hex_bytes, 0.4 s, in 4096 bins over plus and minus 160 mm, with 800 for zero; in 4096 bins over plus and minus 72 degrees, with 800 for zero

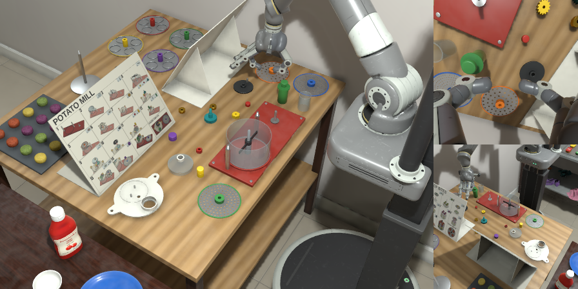R 188 1240 1580, -5 100 -4, -97 -4 22, 41, tips 0 -34 158, 30 125 157, 0 31 160, -30 122 160. Camera 1373, 0 72 69, 100 0 0

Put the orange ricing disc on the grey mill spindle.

59B7EC8237FE7EA7FDBC2800800800800800800800800800800800800
